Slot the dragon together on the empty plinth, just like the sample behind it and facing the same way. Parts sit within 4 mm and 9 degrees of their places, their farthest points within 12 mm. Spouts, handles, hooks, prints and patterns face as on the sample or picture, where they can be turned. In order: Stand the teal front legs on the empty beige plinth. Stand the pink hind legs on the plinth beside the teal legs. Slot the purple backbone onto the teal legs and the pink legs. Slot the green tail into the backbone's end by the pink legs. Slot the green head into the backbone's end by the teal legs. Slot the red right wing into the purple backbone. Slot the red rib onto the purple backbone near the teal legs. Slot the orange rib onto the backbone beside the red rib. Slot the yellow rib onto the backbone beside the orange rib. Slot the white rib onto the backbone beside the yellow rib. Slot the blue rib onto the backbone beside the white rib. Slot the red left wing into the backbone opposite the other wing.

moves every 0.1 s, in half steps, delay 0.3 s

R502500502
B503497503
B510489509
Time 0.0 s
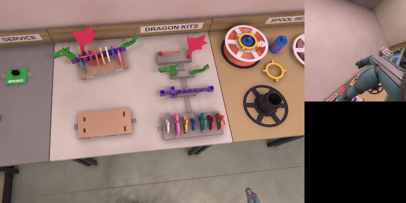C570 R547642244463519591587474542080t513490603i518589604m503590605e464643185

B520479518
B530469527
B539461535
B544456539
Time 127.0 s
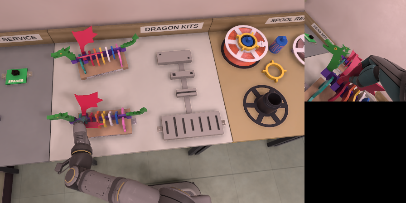C570 R444707304495585553490447584000t511534604i517546605m503546604e514638239

R502500502t500499500i500501500
R502496500t500498500i500502500m500502500
R503480490t500498500i500502500m500503500
R504464479t500494500i500506500m500506500
R506444465t501489500i500511500m500511500
R509432457t501487500i500512500m500511500
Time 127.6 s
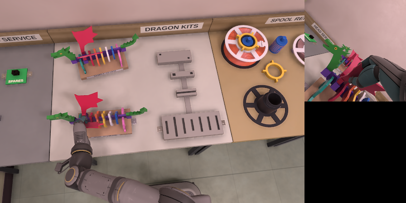C570 R444707305495585553490447584002t511532604i517547605m503547605e515638239

R518426449i501509500
R530432446
R551446441m501502500
R569464439
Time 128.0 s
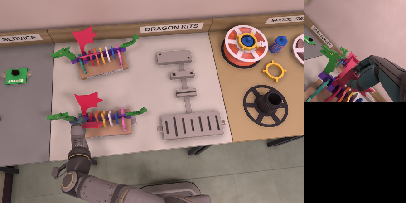C570 R444699299495585553490447584022t512523604i517557605m503558605e518634234

R570478449
R556488463
R532494482
hold
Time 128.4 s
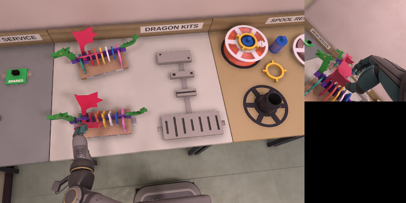C570 R450690290494585553490447584031t512518604i518562605m503562605e528630222

hold
R502500502
hold
hold
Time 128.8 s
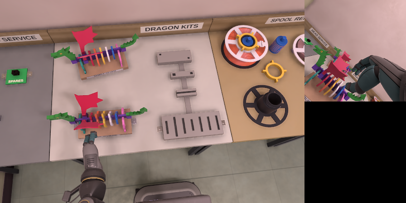C570 R459687284494585553490447584032t512517604i518562605m504562605e534628214

hold
hold
hold
hold
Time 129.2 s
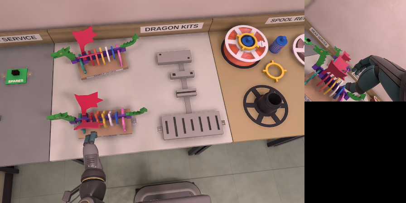C570 R459687284495585552490447584032t512517604i518562605m504562605e534628214

hold
hold
hold
hold
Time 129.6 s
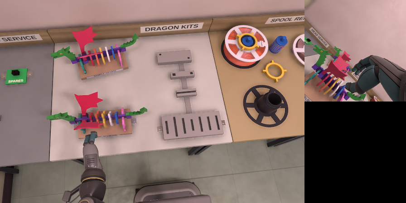C570 R459687284495585553490447584032t512517604i518562605m504562605e534628214

done
